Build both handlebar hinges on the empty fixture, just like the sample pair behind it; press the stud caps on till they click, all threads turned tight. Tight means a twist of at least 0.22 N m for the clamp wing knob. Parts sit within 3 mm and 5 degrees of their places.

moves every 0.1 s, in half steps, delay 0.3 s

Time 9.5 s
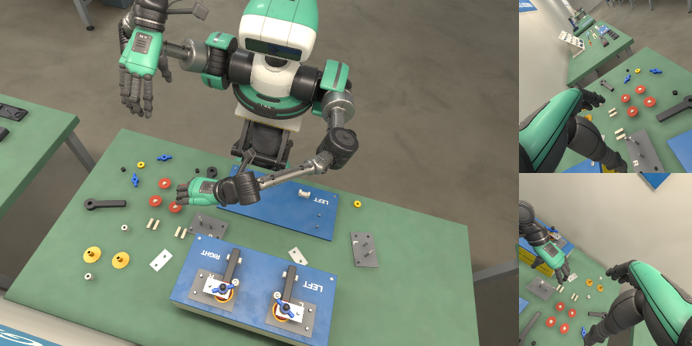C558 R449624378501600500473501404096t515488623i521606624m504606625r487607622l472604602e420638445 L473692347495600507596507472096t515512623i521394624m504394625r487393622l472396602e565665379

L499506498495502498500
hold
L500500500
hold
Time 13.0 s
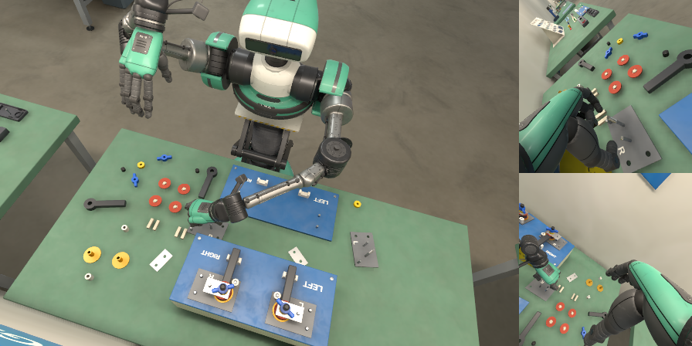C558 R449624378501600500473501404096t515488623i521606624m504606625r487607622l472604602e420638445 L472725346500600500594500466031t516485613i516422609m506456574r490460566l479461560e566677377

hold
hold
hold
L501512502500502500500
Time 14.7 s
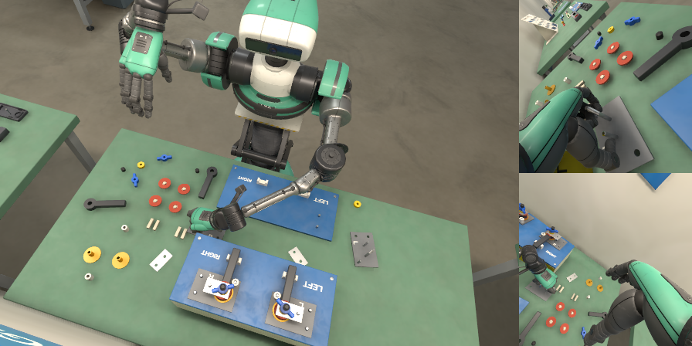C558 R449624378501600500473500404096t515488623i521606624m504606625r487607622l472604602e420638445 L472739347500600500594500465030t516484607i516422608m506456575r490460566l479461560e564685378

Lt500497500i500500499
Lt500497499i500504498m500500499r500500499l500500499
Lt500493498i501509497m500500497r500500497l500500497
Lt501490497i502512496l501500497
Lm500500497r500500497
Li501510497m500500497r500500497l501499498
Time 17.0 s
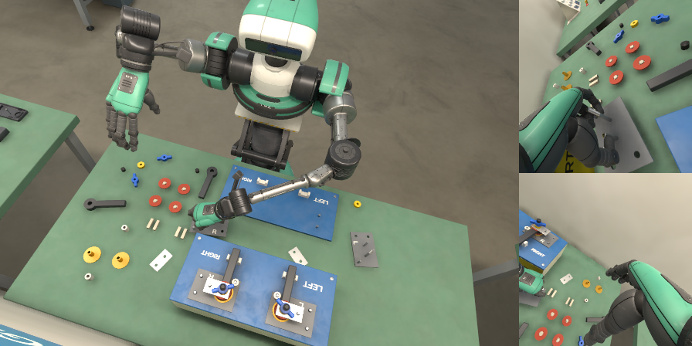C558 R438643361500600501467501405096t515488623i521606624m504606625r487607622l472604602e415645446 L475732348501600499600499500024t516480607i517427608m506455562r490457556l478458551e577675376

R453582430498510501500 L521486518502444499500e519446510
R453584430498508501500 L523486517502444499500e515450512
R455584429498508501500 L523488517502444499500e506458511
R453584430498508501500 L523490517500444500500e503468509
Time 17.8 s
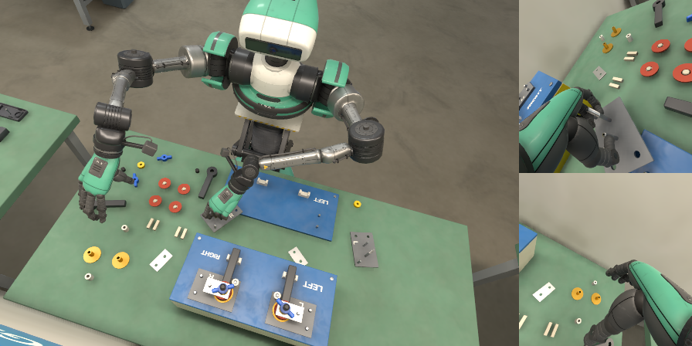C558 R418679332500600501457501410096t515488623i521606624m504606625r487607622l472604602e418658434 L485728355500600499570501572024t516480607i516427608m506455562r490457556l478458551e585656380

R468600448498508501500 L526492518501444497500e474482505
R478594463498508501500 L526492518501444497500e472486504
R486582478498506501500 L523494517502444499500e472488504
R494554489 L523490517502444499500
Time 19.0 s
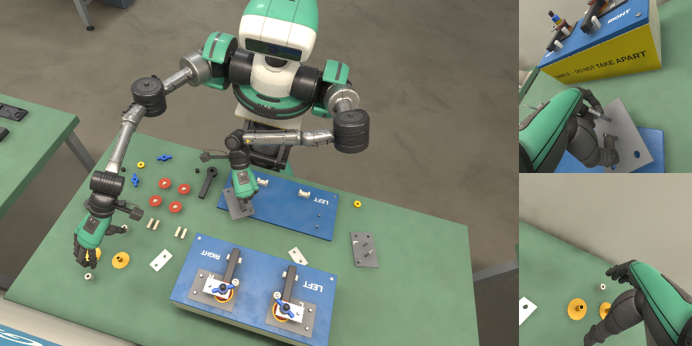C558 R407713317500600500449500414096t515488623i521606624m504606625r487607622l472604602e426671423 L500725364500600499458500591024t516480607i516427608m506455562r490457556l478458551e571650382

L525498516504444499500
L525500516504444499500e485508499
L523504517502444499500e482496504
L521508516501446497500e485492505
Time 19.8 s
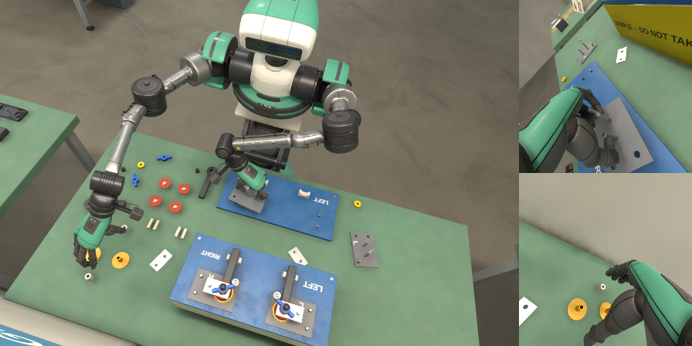C558 R407712317500600500449500414096t515488623i521606624m504606625r487607622l472604602e426671423 L510727370500600500406500533024t516480607i516427608m506455562r490457556l478458551e565652382

hold
hold
hold
L500498500
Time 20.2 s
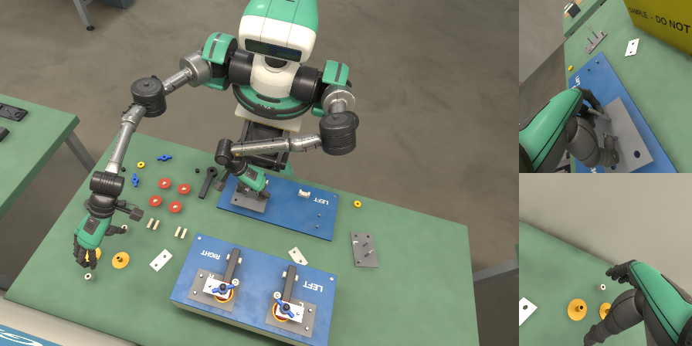C558 R407713316500600500449500414096t515488623i521606624m504606625r487607622l472604602e426671423 L510730371500600500404500527024t516480607i516427608m506455562r490457556l478458551e564653382

L498500501
L498502501
L498502501
L500504500
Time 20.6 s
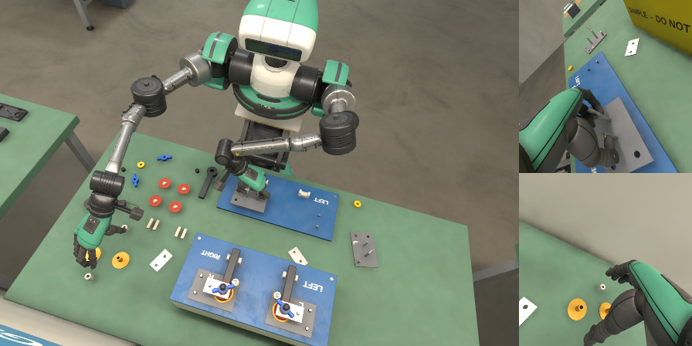C558 R407713317500600500449500414096t515488623i521606624m504606625r487607622l472604602e426671423 L510730371500600500404500528024t516480607i516427608m506455562r490457556l478458551e564653382

L501504502
L501504502
L501502502
L501502502
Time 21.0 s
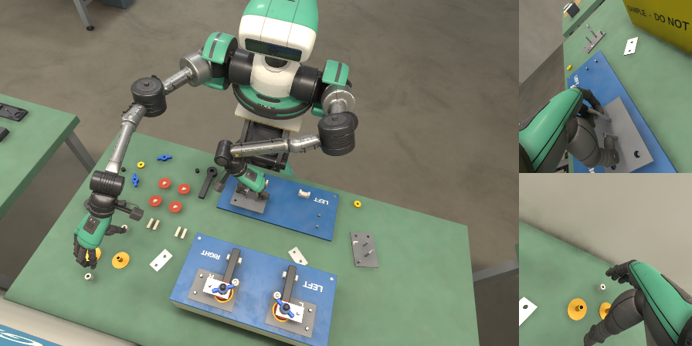C558 R407713317500600500449500414096t515488623i521606624m504606625r487607622l472604602e426671423 L510732370500600500404500528024t516480607i516427608m506455562r490457556l478458551e563654382

L501504502
L501506502
L500506500
L500506500
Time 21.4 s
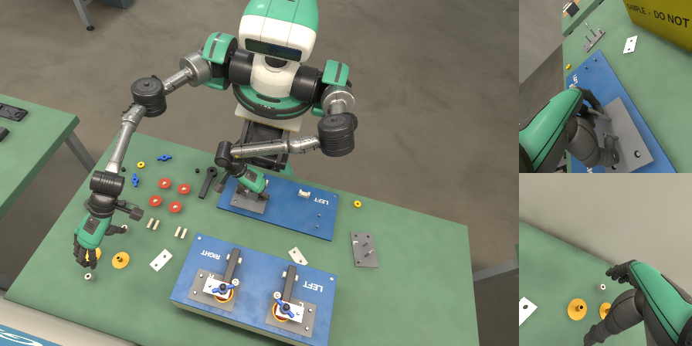C558 R407713317500600500449500414096t515488623i521606624m504606625r487607622l472604602e426671423 L510733371500600500404500528024t517480607i516427608m506455562r490457556l478458551e563655381

L501504502
L501502502
hold
hold
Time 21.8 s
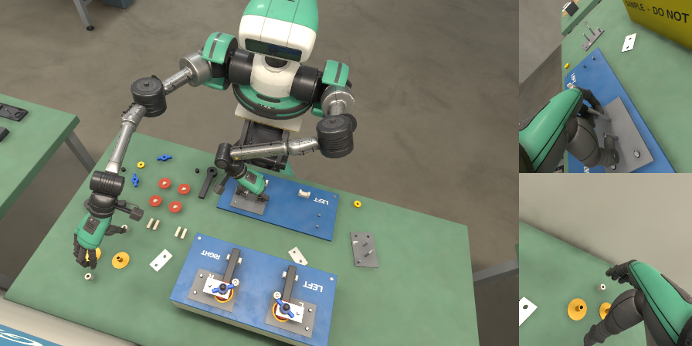C558 R407713317500600500449500414096t515488623i521606624m504606625r487607622l472604602e426671423 L510735371500600500404500528024t517480607i516427608m506455562r490457556l478458551e563656381

hold
Ri501500500r500492501l500499501
Ri502500500m501500500r500462496l502480507
Rm502500500r502438471l505448498
Ri502500500m502500500r502449450l507439471
Rr503477453l505461452
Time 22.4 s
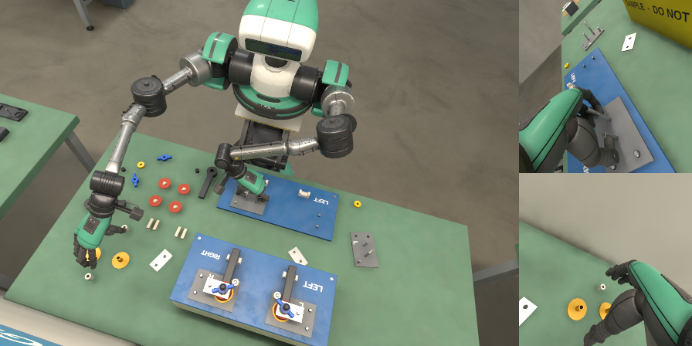C558 R407713317500600500449500414096t515488623i522605624m504606625r487591623l472598605e426671423 L510735371500600500404500528024t517480607i516427608m506455562r490457556l478458551e563656381

Rl502488465
Rl500501484
Rr500500498l501500497
R500514500t500505501i500491501m500494500r500500499l500501497 L500502500t500493498i501506498
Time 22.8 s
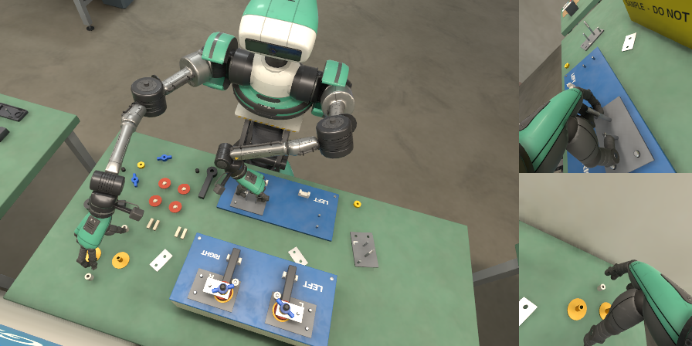C558 R407713317500600500449500414096t515488623i524605624m506606625r490540569l479538565e426671423 L510735371500600500404500528024t517480607i516427608m506455562r490457556l478458551e563656381

R500544500t500511501i500486501m500489500 L500500500t500501500i500501500
R500572500t500511501i500487500m500488500r500500499 L500498500i500499500
R500590500t500512500i500489500m500488500 L500494500t500502500i500498500
R500578500t500512500i500488500m500488500 L500480500t499502500i500498500
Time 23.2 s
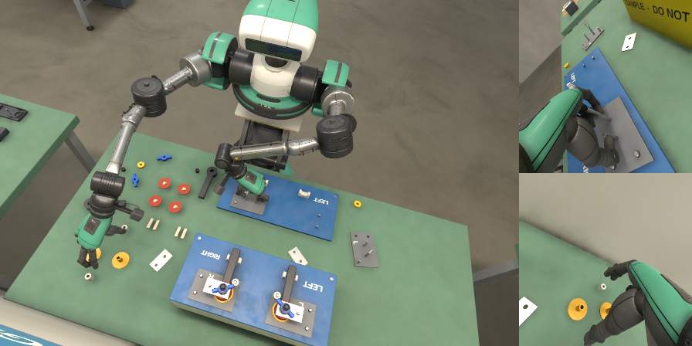C558 R407716317500600500449500414090t515494624i524596626m506600625r490540567l479539560e425673423 L510735371500600500404500528025t517480607i516427608m506455562r490457556l478458551e562656381

R501550502t500513500i500488500m500488500 L501454502t499503500i500498500
R501520502t500512500i500495500m500488500 L521438494498510501500t499503501i499496500m500501505r500501504l500501503e529456511
Rt500509500i500495500m500495500 L556442480498524501500i499497500e562434518
Rt500503500m500495500 L589458464500536500500m500500506r500502506l501502506e596440519
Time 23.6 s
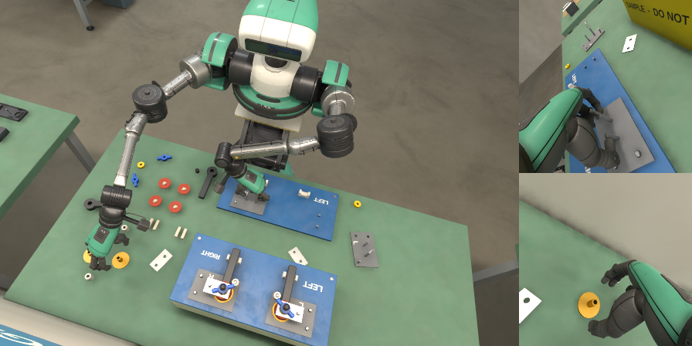C558 R407732316500600500449500414058t515509624i524580625m506584625r490540566l478539560e425679423 L510731371500600500404500528029t516483607i516424608m506455562r490457556l478458551e564654382

Rt500502500 L606474458500540500500m500500506r500501504l500501503e619466517
Rt500505499i499497499m500496499r500500499 L611486454500542500500m500500506r500500504l500500503e628486520
Rt500501500i500499500m500499500r499500500 L613492453499542498500r500500502l500500502e637506525
L613492455497540499500m500500502r500500502
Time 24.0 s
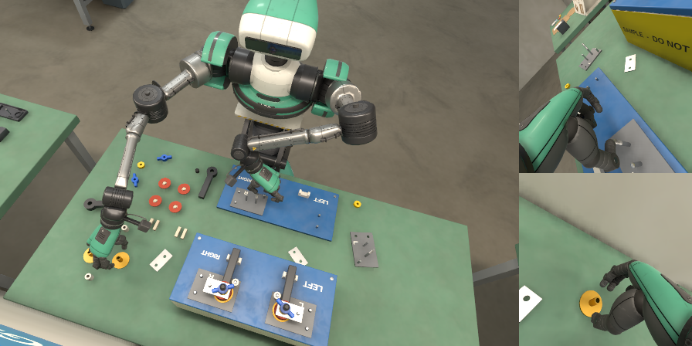C558 R407733317500600500449500414044t515517624i524576625m506576625r490540566l478539560e425679423 L526722364500600500413500548032t516485608i516421608m507456570r490459562l478460556e582643385

Ri500501500r500500501 L614492457497540499500r500500502l501500501
L613492455497542499500r500500502l501500501e639552561
L613494455499542498500e636580570
L615496454499540498500l500501501e622598579
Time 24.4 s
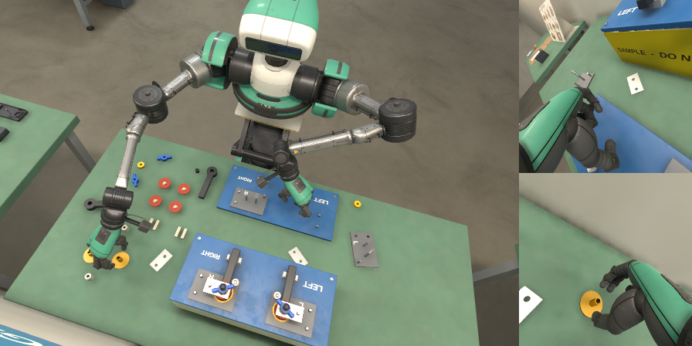C558 R407733317500600500449500414042t515518624i524575625m506575625r490540566l478539560e425679423 L549720354499600500431500572032t516485608i516421608m506456574r490459565l478460558e611647392

L617494454497540499500
L617492454497540499500
L615494454497540499500
R500500500 L615494454497540499500
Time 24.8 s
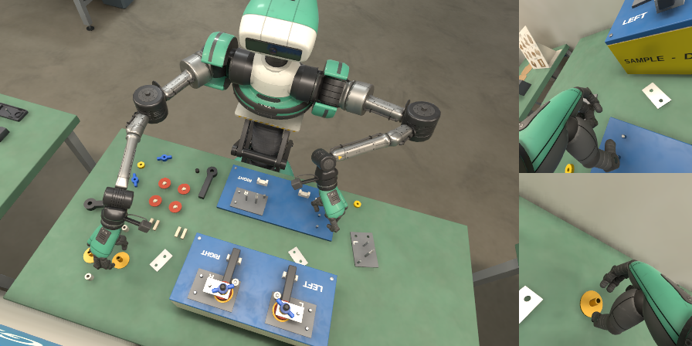C558 R408733317500600500449500414042t515518624i523575625m506575625r490540566l478539560e425679423 L572719344499600500456499590032t516485608i516421608m506456574r490459566l479461559e637665408

L615498454497542499500
L604508458497538499500
L586522467497534499500
L558528477498524501500
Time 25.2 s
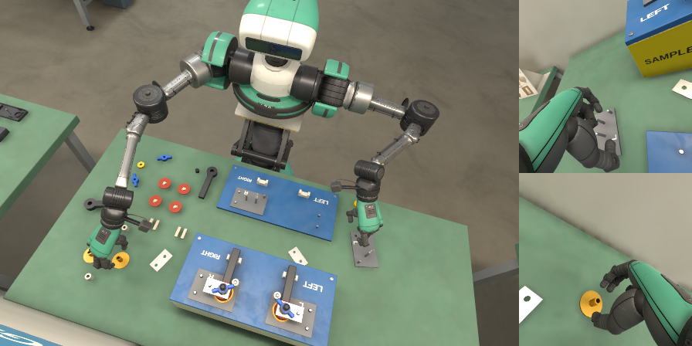C558 R408733317500600500449500414042t515518624i523575625m506575625r490540566l478539560e425679423 L596718334499600500484500599032t516485608i516421608m506456574r490459566l478461559e647678425

L526526491500512500500
L506520498
hold
hold
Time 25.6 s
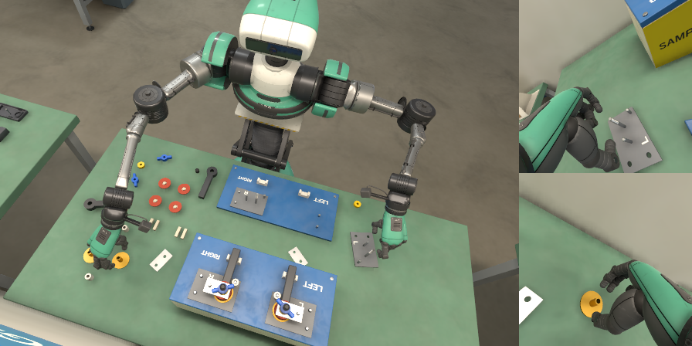C558 R408733317500600500449500414042t515518624i523575625m506575625r490540566l478539560e425679423 L609723329499600500502500600032t516485608i516421608m506456574r490459566l478461559e648682429

hold
R498516501t500505500i500496500m500495500
R498532501
R498540501t500505500i500496500m500495500
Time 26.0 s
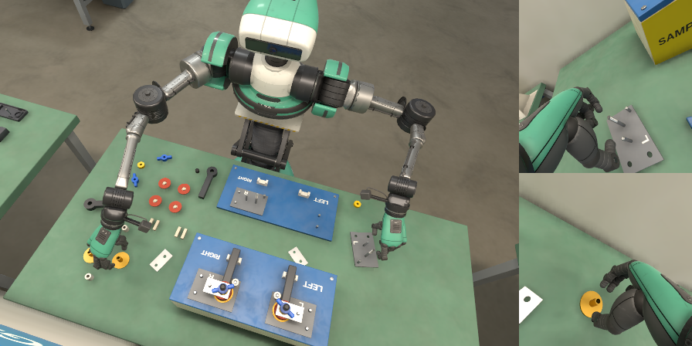C558 R408733317500600500449500414042t515518624i523575625m506575625r490540566l478539560e425679423 L609725329500600500502500600032t516485608i516421608m506456574r490459566l478461559e648682429

R498534501t500504500i500496500m500495500
R498520501t500504500m500495500
Rt500504500i500496500m500495500
Rt500504500i500497501m500495500
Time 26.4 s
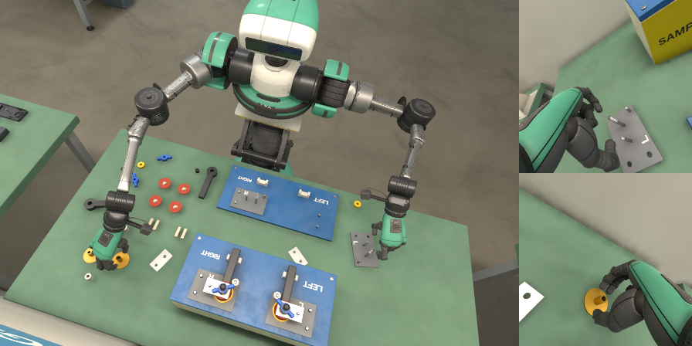C558 R407740317500600500449500414031t515524624i523570625m506569625r490540566l478539560e426682423 L609725329500600500502500600032t516485608i516421608m506456574r490459566l478461559e648682429

Rt500505500i500496500m500495500
Rt500505500i500495500m500495500
Rt500505500i500494500m500495500
Rt500505500m500495500
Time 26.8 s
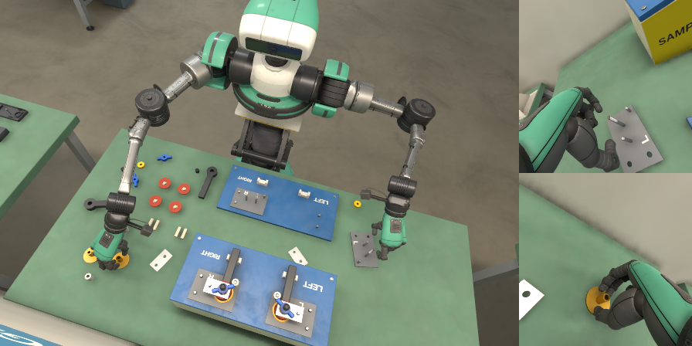C558 R407741317500600500449500414020t515529625i523566626m506562625r490540566l478539560e426683423 L609725329499600500502500600032t516485608i516421608m506456574r490459566l478461559e648682429

Rt500505500i500495500m500495500
Rt499505500i500494500m500497500
Rt499500500i500494500m500500499
Rt500503499i500498499m500497499
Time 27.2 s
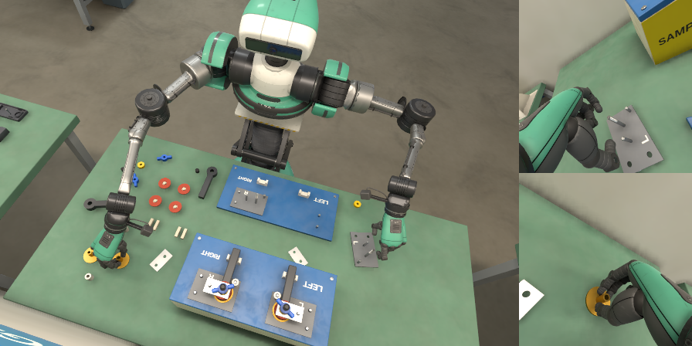C558 R407741317500600500449500414008t516535625i524559626m506557626r490540566l478539560e426683423 L609725329500600500502500600032t516485608i516421608m506456574r490459566l478461559e648682429

Rt501508497i499498498m500495498r500500498l501500499
Rt501511497i499498498m500495498r500500497l501500497
Ri499497499r500500497
R500496500i499496499r500500497l501500497
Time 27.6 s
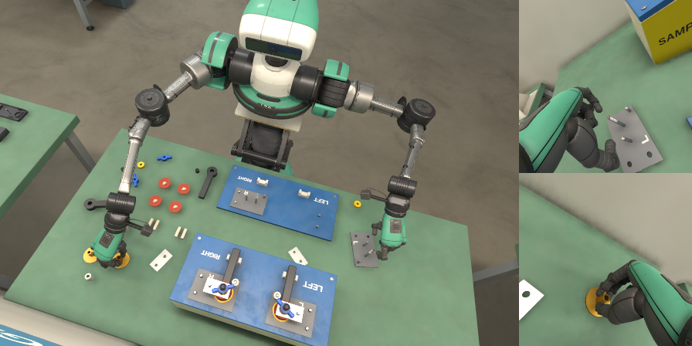C558 R407741317500600500449500414006t515535625i524557625m506555626r490540566l479539559e426683423 L609725329500600500502500600032t516485608i516421608m506456574r490459566l478461559e648682429

R500486500t500508497m500495498r500500497
R505472502500498500500i499495498r500500497l500500498
R527458516500490500500r500500497l500500498
R553448530500482500500
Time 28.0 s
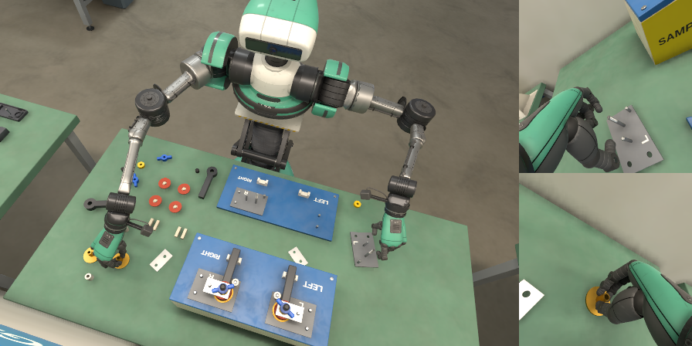C558 R407740317500600500449500414005t516537624i524558626m506556626r490540562l479539556e426683423 L609725329500600500502500600032t516485608i516421608m506456574r490459566l478461559e648682429

R582452545500476500500t501510497r500501497l500501498
R600462553500470500500t501511497i499495499m499494498
R610472558502468499500t501512496m499494497l500501498
R612474557502470499500i499494498r499501499
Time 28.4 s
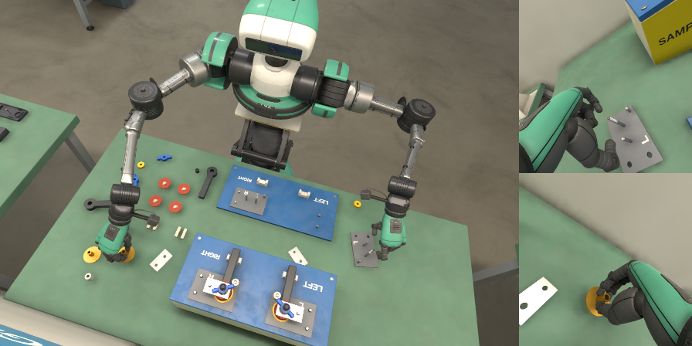C558 R417731322499600500459499409005t515536624i524557625m506555626r490540559l479540553e418678429 L609725329499600500502500600032t516485608i516421608m506456574r490459566l478461559e648682429

R612474557502470499500m500494497l500501499
R612474557501468497500r500501499
R613474559501468497500
R613476559502468499500
